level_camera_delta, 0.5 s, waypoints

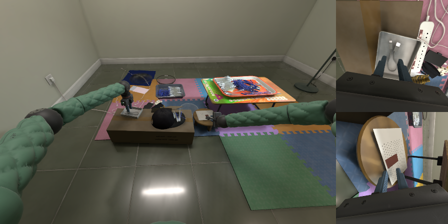R 364 749 776, -4 62 79, -2 -79 62, 24. L -317 689 823, 0 100 -1, 25 1 97, 32. Camera 904, 0 66 75, 100 0 0

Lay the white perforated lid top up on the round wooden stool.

R503477447489500500516 L455418469500500500533
